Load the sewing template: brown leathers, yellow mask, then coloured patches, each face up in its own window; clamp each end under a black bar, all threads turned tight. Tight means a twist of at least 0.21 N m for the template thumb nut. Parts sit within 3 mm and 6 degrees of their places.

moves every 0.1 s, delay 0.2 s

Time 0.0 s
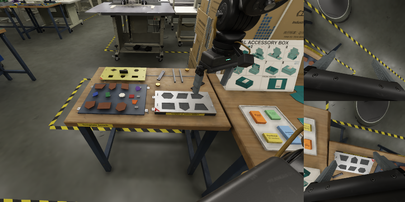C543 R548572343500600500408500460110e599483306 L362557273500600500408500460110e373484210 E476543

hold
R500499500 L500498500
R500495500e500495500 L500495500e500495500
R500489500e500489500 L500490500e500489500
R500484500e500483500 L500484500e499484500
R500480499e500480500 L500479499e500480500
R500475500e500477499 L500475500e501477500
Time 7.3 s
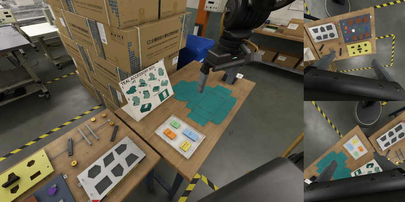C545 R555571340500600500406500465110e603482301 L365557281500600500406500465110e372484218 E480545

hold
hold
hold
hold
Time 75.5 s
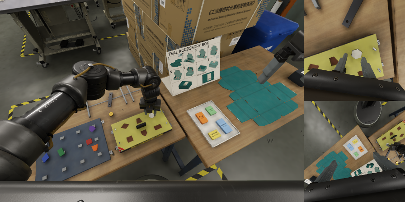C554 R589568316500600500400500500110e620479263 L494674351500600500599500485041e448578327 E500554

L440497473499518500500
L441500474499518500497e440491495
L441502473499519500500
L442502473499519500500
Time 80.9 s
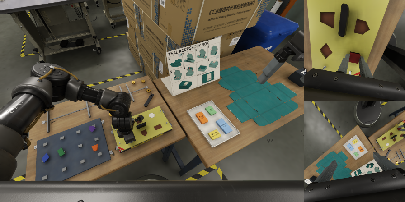C554 R589568316500600500400500500110e621479263 L468679315500600500542500409029e416580326 E500554

L500505499500500500509
hold
L500500500
hold
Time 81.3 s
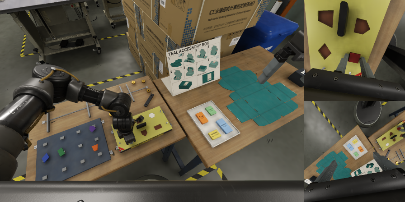C554 R589568316500600500400500500110e621479263 L469681315500600500542500409038e417581325 E500554

hold
L500492500500499500500
L498484500500497500500
L485479498500488500500
L469480494500478500500
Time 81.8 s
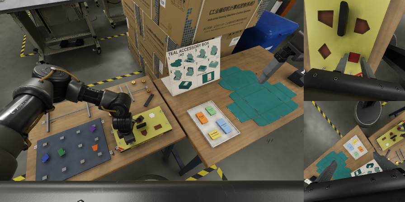C554 R589568316500600500400500500110e621479263 L469680315500600500542500409038e416580325 E500554

L452487491500470500500
L443494489500467500500e443492482
L437499488500466500500
L438499489500466500500
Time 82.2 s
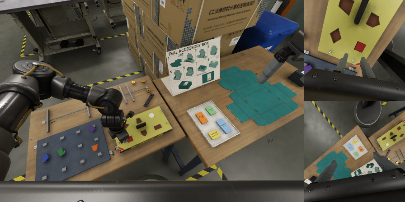C554 R589568316500600500400500500110e620479263 L458672313500600500564500423038e404576324 E500554

L439500488499466500500
L439499488500465500500
L439499488500466501500
L438499489500465501500e449487451
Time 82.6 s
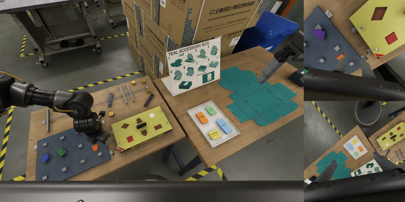C554 R589568316500600500400500500110e621479263 L433672308500600500592500462038e379573311 E500554

L439500489500466500500e454486448
L438499489500465500500e458485445
L438499488500465500500e465486445
L441499489500467500500e472486449
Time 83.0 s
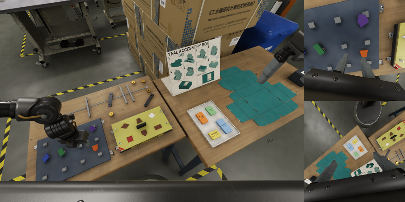C554 R589568316500600500400500500110e621479263 L408672304500600500600500509038e358569291 E500554

L447502490500469500500
L457506492500473500500
L475511496500483500500
L491514499500493501500
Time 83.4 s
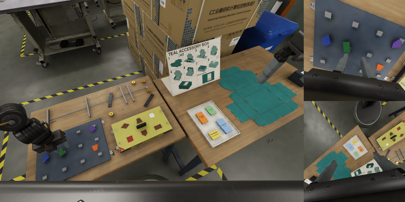C554 R589568316500600500400500500110e621479263 L385672299500600500584500553038e346564271 E500554

L500510501
hold
hold
hold
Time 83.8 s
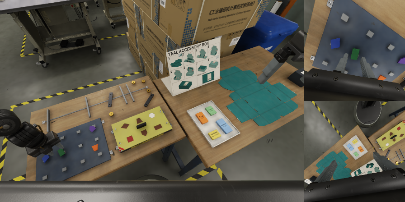C554 R589568316500600500400500500110e621479263 L378676298500600500575500566038e345565267 E500554

L500500499
hold
L500501500
L500508500500499500500
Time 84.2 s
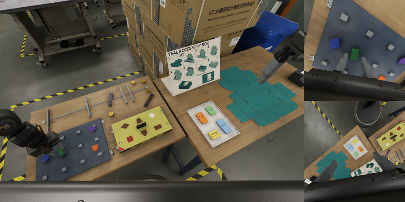C554 R589568316500600500400500500110e621479263 L378676298500600500575500566038e345565268 E500554

L501516499500498500500
L501519498
L501517499
L500510500
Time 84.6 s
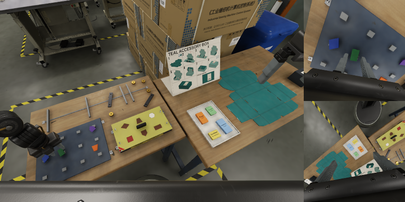C554 R589568316500600500400500500110e621479263 L378680298500600500574501567038e345566269 E500554

hold
L500500500
L500500500500500500481
hold
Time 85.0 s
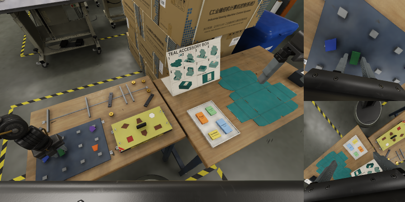C554 R589568316500600500400500500110e621479263 L379684298500600500574500567038e347569270 E500554

hold
hold
hold
hold
hold
